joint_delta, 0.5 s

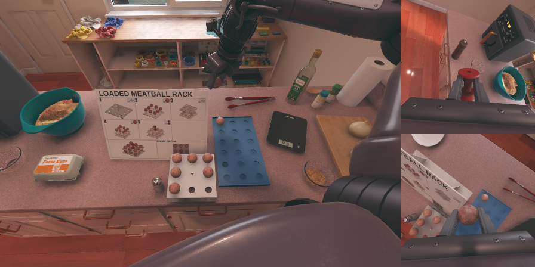R joints 120 55 -113 97 -74 10 -65, 565 -276 315, 29 9 -95, 32 -95 0, 38. L joints 119 97 -103 121 -77 -34 -8, 481 505 346, 61 42 -67, 77 -51 38, 21. Torso joints 902. Base. Head -23 53. Camera 124 -29 691, 55 -24 -80, -40 -92 0

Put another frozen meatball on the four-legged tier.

R619464481681499554679496 L500499500499500501500489
